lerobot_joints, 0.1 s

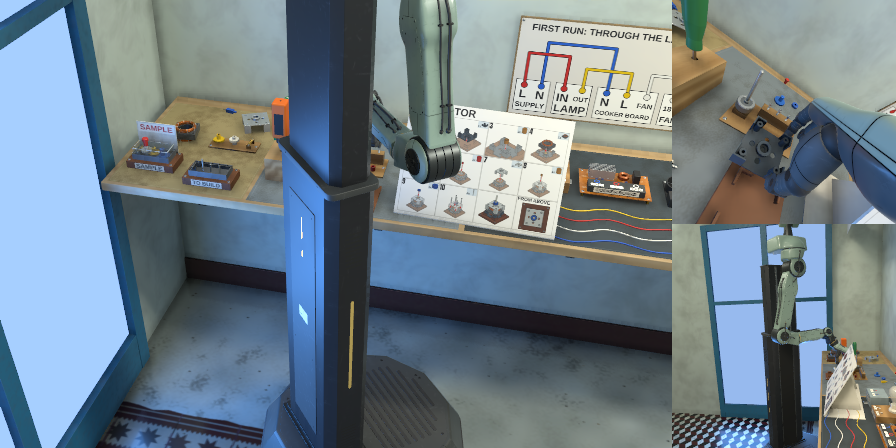R joints -88 -21 112 -26 -63 48, 157 338 89, -1 2 -100, 69 72 0, 48, tips 19 12 149, 20 104 150, 8 54 76, -14 52 67. Torso joints 826. Base. Camera -760 -1268 1183, 38 72 -58, 89 -46 1
{"j1.pos": -87.7, "j2.pos": -21.0, "j3.pos": 112.3, "j4.pos": -25.6, "j5.pos": -63.4, "j6.pos": 47.9, "grip.pos": 42, "thumb_x.pos": 19.2, "thumb_y.pos": 11.8, "thumb_z.pos": 148.8, "index_x.pos": 19.6, "index_y.pos": 104.1, "index_z.pos": 150.1, "middle_x.pos": 7.8, "middle_y.pos": 54.4, "middle_z.pos": 75.8, "ring_x.pos": -13.5, "ring_y.pos": 51.9, "ring_z.pos": 67.5, "t1.pos": 826.1, "forward.pos": 0.0, "left.pos": 0.0, "turn_left.pos": 0.0}

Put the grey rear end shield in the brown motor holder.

{"j1.pos": -91.1, "j2.pos": -26.6, "j3.pos": 113.1, "j4.pos": -26.5, "j5.pos": -59.1, "j6.pos": 50.7, "grip.pos": 29, "thumb_x.pos": 21.2, "thumb_y.pos": 43.4, "thumb_z.pos": 143.8, "index_x.pos": 22.4, "index_y.pos": 72.4, "index_z.pos": 146.2, "middle_x.pos": 7.8, "middle_y.pos": 53.6, "middle_z.pos": 76.5, "ring_x.pos": -13.5, "ring_y.pos": 52.0, "ring_z.pos": 67.5, "t1.pos": 826.1, "forward.pos": 0.4, "left.pos": 0.0, "turn_left.pos": 0.0}
